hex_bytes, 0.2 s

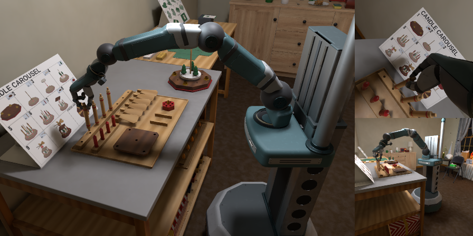R -362 573 932, -2 100 0, -100 -2 2, 4, tips 15 31 124, 16 56 125, 6 44 68. Base. Camera 1486, 0 56 83, 100 1 0

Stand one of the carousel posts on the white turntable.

7BF7C462C7FD7FF81DFFF8008008008008008008018017E9800800800
